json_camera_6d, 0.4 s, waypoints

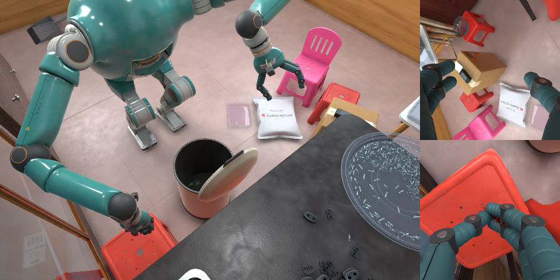R -226 301 861, 1 54 84, 98 -16 9, 0, tips 0 -8 146, 12 2 146, -12 3 147. L 234 -161 805, 56 64 53, -82 33 46, 88, tips 0 53 146, 12 -52 147, -12 -52 147. Camera 1242, 0 -54 -84
{"right": {"position": [-0.226, 0.301, 0.861], "rotation": [-0.182, -0.828, 0.531, 0.983, -0.160, 0.088], "gripper": 0.000, "thumb": [0.000, -0.008, 0.146], "index": [0.012, 0.002, 0.146], "middle": [-0.012, 0.003, 0.147]}, "left": {"position": [0.234, -0.161, 0.805], "rotation": [-0.118, 0.692, -0.712, -0.822, 0.335, 0.461], "gripper": 0.088, "thumb": [0.000, 0.053, 0.146], "index": [0.012, -0.052, 0.147], "middle": [-0.012, -0.052, 0.147]}}

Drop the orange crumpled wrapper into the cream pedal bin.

{"right": {"position": [-0.138, 0.173, 0.896], "rotation": [-0.331, -0.796, 0.507, 0.943, -0.282, 0.175], "gripper": 0.000, "thumb": [0.000, 0.004, 0.141], "index": [0.012, -0.005, 0.143], "middle": [-0.012, -0.007, 0.143]}, "left": {"position": [0.234, -0.161, 0.805], "rotation": [-0.117, 0.692, -0.712, -0.822, 0.335, 0.461], "gripper": 0.089, "thumb": [0.000, 0.053, 0.145], "index": [0.012, -0.052, 0.147], "middle": [-0.012, -0.052, 0.147]}}
